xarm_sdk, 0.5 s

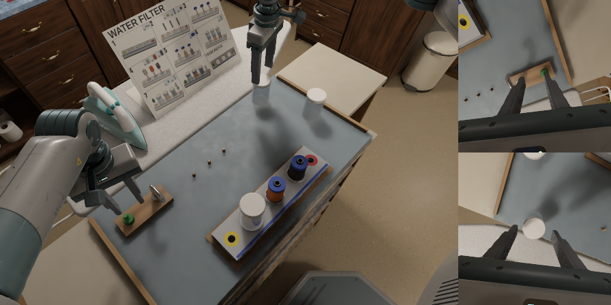R 738 -260 141, 0 0 -100, -24 97 0, 76. L 662 280 148, -1 -1 -100, 26 97 -1, 43. Base. Camera 303 285 738, 41 -37 -83, -70 -71 -3
right.set_servo_cartesian([738.4, -260.2, 140.5, 180.0, 0.0, -165.9])
right.set_gripper_position(506)
left.set_servo_cartesian([661.7, 280.2, 147.8, -179.6, -0.3, 164.9])
left.set_gripper_position(284)
base.move(0.0, 0.0, 0.0)

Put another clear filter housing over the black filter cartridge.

right.set_servo_cartesian([738.6, -260.0, 140.5, 180.0, -0.1, -165.9])
left.set_servo_cartesian([687.2, 305.0, 101.1, -179.9, 0.1, 179.9])
base.move(0.1, -0.1, 0.0)
